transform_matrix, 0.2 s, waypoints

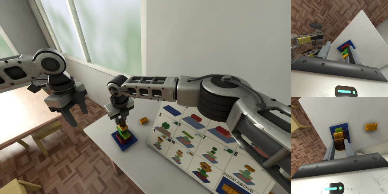R 464 167 882, 15 15 -98, 73 -68 0, 30. L 382 292 969, 1 0 -100, 100 -5 1, 55. Base. Camera 128 10 1257, 82 9 -57, 11 -99 0
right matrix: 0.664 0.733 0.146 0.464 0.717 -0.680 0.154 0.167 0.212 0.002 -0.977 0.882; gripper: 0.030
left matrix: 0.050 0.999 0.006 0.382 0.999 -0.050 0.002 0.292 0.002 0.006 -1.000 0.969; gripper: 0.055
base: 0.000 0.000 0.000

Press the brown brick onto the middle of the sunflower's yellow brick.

right matrix: 0.665 0.733 0.145 0.465 0.717 -0.680 0.154 0.167 0.211 0.002 -0.977 0.872; gripper: 0.001
left matrix: 0.051 0.999 0.006 0.383 0.999 -0.051 0.002 0.292 0.002 0.005 -1.000 0.969
